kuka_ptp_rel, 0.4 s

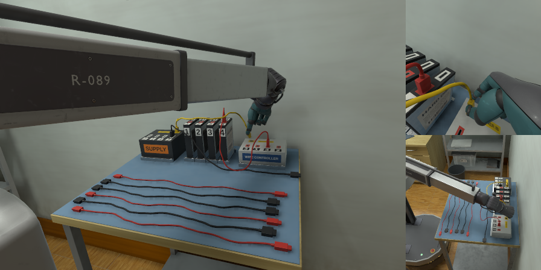R joints 20 82 292 35 -59 -30, 865 -175 104, -5 34 -94, 100 8 -3, 0, tips 15 36 122, 16 61 122, 7 33 75, -8 30 68, -17 31 60. Torso joints 700. Base. Camera 1 -329 386, 88 35 -31, 34 -94 -9

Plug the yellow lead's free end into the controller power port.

PTP_REL {A1 0.20, A2 0.24, A3 10.2, A4 -3.89, A5 -2.00, A6 5.50}
GRIP(0.3)
